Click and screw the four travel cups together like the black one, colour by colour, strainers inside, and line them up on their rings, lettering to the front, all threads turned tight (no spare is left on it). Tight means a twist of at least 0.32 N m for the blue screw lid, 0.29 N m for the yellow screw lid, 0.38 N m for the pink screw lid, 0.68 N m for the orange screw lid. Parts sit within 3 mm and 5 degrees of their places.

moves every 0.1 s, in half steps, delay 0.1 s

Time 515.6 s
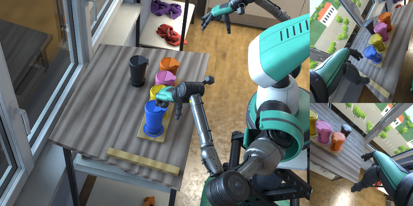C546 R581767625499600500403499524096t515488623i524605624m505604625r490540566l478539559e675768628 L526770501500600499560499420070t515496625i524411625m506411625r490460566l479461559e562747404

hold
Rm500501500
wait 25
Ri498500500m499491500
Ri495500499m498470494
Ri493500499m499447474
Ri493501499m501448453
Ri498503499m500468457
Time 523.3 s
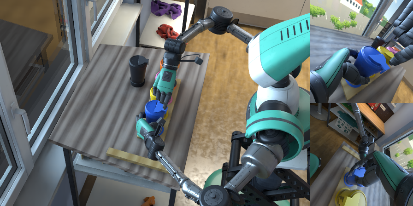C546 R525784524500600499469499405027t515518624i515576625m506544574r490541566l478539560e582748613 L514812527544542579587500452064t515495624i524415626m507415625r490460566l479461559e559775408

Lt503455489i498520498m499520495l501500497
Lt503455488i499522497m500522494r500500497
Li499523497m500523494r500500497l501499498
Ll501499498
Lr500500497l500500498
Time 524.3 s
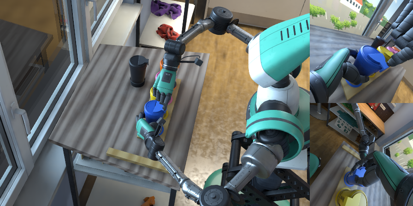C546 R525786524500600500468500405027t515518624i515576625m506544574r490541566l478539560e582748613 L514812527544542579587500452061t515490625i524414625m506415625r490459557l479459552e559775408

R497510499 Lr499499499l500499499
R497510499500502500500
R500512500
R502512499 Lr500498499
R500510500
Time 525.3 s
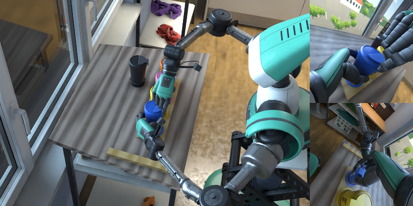C546 R525792524500600500467500405027t515518624i515576625m506544574r490541566l478539560e582751614 L514812527544542579587500452061t515490625i524414625m506415625r490457556l478458551e559775408

hold
hold
Rt500505500i500496500
Rt500511500i500490500
R500500500t500512500i500488500
Rt500511500i500488500
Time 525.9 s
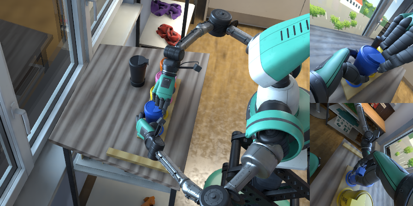C546 R525792524500600500467500405018t515524624i515570625m506544574r490541566l478539560e582751614 L514812527544542579587500452061t515490625i524414625m506415625r490457556l478458551e559775408

Rt500501500i500498500
Rt501505498i501493497m500500498r500500499l501500498
Rt502514495i503484494m500500497r500500497
Rt502521493i503478492l501500497
Rt502520493i503480493m500500497r500500497
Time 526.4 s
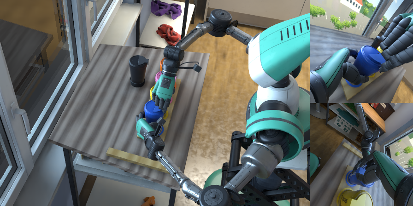C546 R524792524500600500467500405009t515530624i516564625m506544572r490541564l479539558e582752614 L514812527544542579587500452061t515490625i524414625m506415625r490457556l478458551e559775408

R502498499t502522493i503479493m500500497r499500497l500500497
Rm500500497
Rm500500497r500500497l500500498 Lt505456488m500522495
Ri504478492m500500497r500501497l500501498
hold
Rm500500497r500501497l500501498
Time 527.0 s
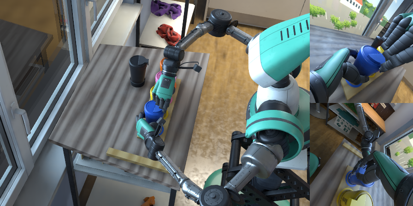C546 R524792524500600499467499405009t515531624i516565625m507544568r490541560l479540554e582752614 L514812527544542579587500452061t515490625i524414625m507415625r490457556l478458551e559775408

hold
R500494500t502520493m500500497r500501498l500501498
R500490500
R502488499
R502488499m500501499r499501499
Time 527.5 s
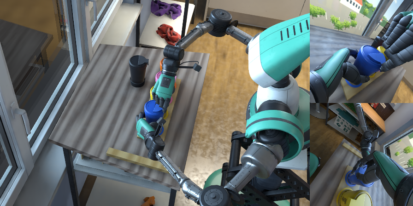C546 R524791524500600500467500406009t515531624i517565625m507544563r490542556l478541551e581751614 L514812527544542579588500452061t517491625i524414625m507415625r490457556l478458551e559775407

R502484499
R502480499
R503476498 Lt500455487
R503476498
Rt502516494i501484494
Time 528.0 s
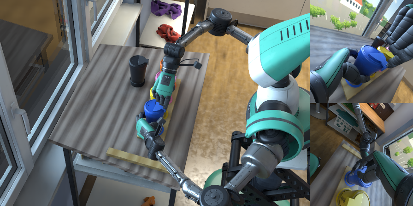C546 R524788524500600500467499405000t516541621i518551621m507545563r489543556l478542551e581750614 L514812527544542579588500452061t517491625i524415625m507416625r490457556l478458551e560775407

R500496500
Rt499493504i497509504m500499512r501497510l501497508
Rt500497502i499505502m500499511
Rt502507498i501495498m500499507r500499506l501499505
Rt500496501i499503501m500500502r500500503l500500503
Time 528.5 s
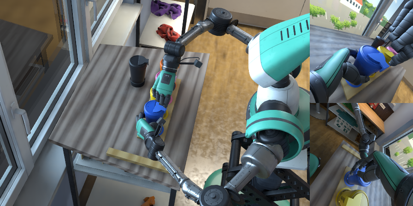C546 R524787524500600500467500405000t515539623i516555623m507544573r490540565l479539558e581750613 L514812527544542579587500452061t516491624i524415625m507415625r490457556l478458551e559775408

Rt500489502i499510502m500500502 Lt504444480i497528496m499527493
Rt499482502i498518502 Lt504442478i497529495m499529492
Rt500483501i499517501 Lt504441477m499529491
Li497530495
hold
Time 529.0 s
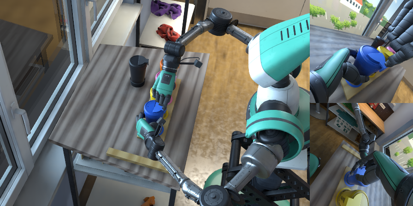C546 R524787524500600500467500405021t515522624i515573625m507544575r490540566l478539560e581750613 L514812527544542579587500452060t516490624i523415625m507415625r490457556l478458551e559775408

hold
Rt500499500 L500500500
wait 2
R501500497500498500500
R499502496500496500500
R499502496500496500500
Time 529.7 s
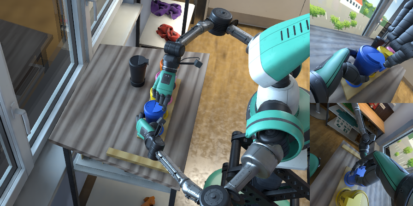C546 R525787523500600499468499405024t515519624i515574625m507544575r490540566l478539560e581750613 L514812527544542579587500452060t516490624i523414625m507415625r490457556l478458551e559775408

hold
hold
R500500500
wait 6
R500502500 L500502500
R500506500500498500500
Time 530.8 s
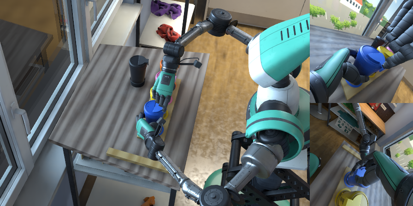C546 R524787523500600499469499405024t515519624i515574625m507544575r490540566l478539560e581750613 L514812527544542579587500451060t516490624i523414625m507415625r490457556l478458551e559775408

R500510500
R500512500 L499500498
R500512500
R500512500
R499512498
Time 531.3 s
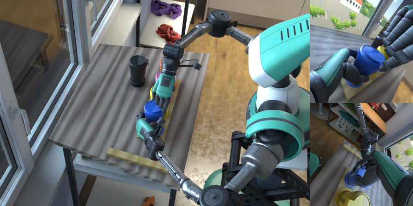C546 R524790523500600500470500405024t515519624i515574625m507544575r490540566l478539560e581751613 L514812527544542579587500451060t516490624i523414625m507415625r490457556l478458551e559775408

R500512500
R500510500
R500510500
R500508500
hold
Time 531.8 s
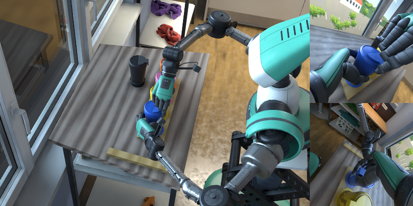C546 R524793523500600499470499405024t515519624i515574625m507544575r490540566l478539560e581753613 L514812527544542579587500451060t516490624i523414625m507415625r490457556l478458551e559775408

hold
R500500500t500501500 Lt503442477i498530495
Rt500506500i500494500
Rt500512500i500488500
Rt500512500i500488500
Rt500511500i501489500
Rt501510497i502489497m500500499r500500499l500500499
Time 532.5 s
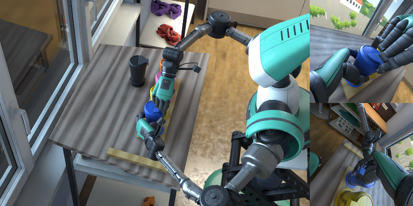C546 R524793523500600499470499405011t515528625i515566626m507543575r490540566l478539560e581753613 L514812527544542579587500451060t515490624i524414625m507415625r490457556l478458551e559775408

Rt503528488i505471487m500500497r500500498l501500498
Rt506544475i509457473r500500497l501500497
Rt507546473i509456471m500500497r500500497
Rt507548472i508454470m500500497r500500497l501501497
Rm500500497r500500497
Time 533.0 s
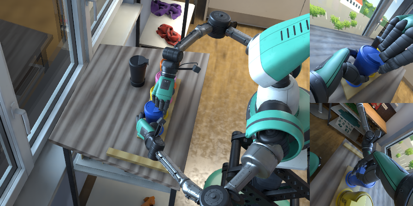C546 R524794523500600499470499405008t516531624i516564625m507544572r490540563l479539557e581753613 L514812527544542579588500452060t515490624i524415625m507415625r490457556l478458551e560775407

Rt507544474i511451469m500500497r500500497l501501498
Rt506543475m500500497r500500497l500500498
hold
Rt507542475m500500497r500501497l500500498
hold
R499496498m500500497l500501498
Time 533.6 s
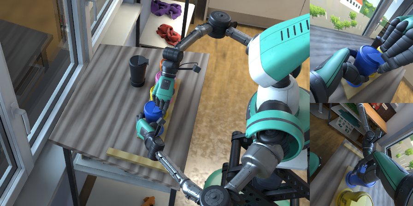C546 R524794523500600499470499405006t515534623i515567625m507544566r491540558l479540553e581753613 L514812526544542579587500452060t515490624i524415625m507415625r490457556l478458551e560775407

R499492498
R500488500m500501498r499501499
R502484499
R502480499r499501499l500501499
R502478499
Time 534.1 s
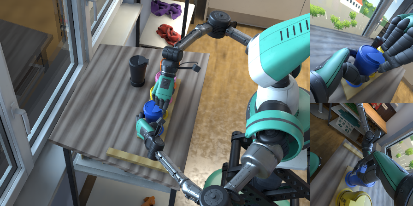C546 R524792523500600499470499405007t515534623i515567625m507545563r490541557l479541551e581753613 L514812527544542579587499451060t515490624i524414625m507415625r490457556l478458551e559775407

R500488500
R500490500t507540477i512449468r500502500
R500488500
R500488500
R500492500
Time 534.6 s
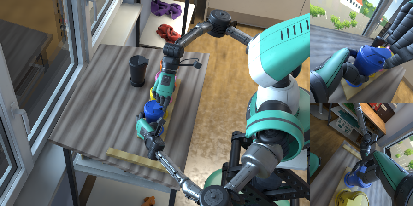C546 R524788523500600499470499405006t516535623i515568625m507545563r490543556l478542551e581751613 L514812527544542579587500451060t515490624i524414625m507415625r490457556l478458551e559775408

R500496500
Lt506442477
hold
Rt504540477i512448468 Lt505443479i498529495m499529492
Rt502533483i509455477r500500499 Lt501471495i499514499m499514497
Rt501526488i508461482 Lt499500500i499500500m500500501
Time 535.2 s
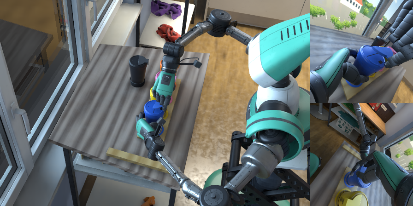C546 R524787523500600499470499405006t516535623i515568625m507545563r490543556l478542551e580751613 L514812527544542579587500452060t515490624i524414625m507415625r490457556l478458551e559775408

Rt501522491i507464486 Lt500501500i499499500m500499500
Rt502520492i506468488 Lt500501500i500499500m500499500
Rt502522492i505473490 Lt500501500i500498500m500498500
Rt502523492i504477491 Lt499502499i500497500m500497500
Rt502522493i504478492 Lt499509499i500491500m500491500r500501502l500500502
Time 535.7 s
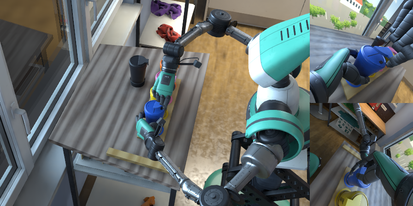C546 R524787523500600499470499405009t514529624i515563625m507545563r490543556l478541551e580751613 L514812527544542579587500452067t515494624i524411625m507412625r490457556l478458551e559775408

Rt503521493i504479492 Lt500512499i500486500m500487500r500502506l500500503
Rt503520494i504480493 Lt500514500i500486499m499484500r500502504l500501503
Ri503480493 Lt500510500r500502507l501502506
Lt500505500l501503504
Rt503519494i501481493 Lm500500499r500501505l501501504
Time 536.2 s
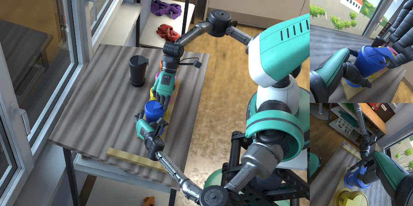C546 R524787523500600499470499405010t514529624i517563625m507545563r490543556l478541551e580751613 L514812527544542579587500452096t515510624i524395625m506394626r490460562l478460556e560775408

Lt500499500i500501500m500502500
Li500502501
Rt503519494 Ll500500501
Lm500501500
hold
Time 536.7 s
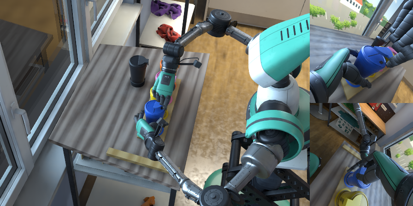C546 R524787523500600499470499405010t515529624i515563625m507545563r490543556l478541551e580751613 L514812527544542579587500452096t515509624i524397625m506396625r490460566l479461559e559775408

hold
L496494491
L489488479
L480482465
L475476454
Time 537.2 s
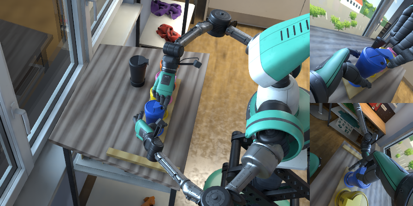C546 R524787523500600499470499405010t515529624i515563625m507545563r490543556l478541551e580751613 L513811524544542579587500451096t515509624i524397625m506397625r490460566l479461560e560775407

L474476453
L480480463
L489486479
L495494492
hold
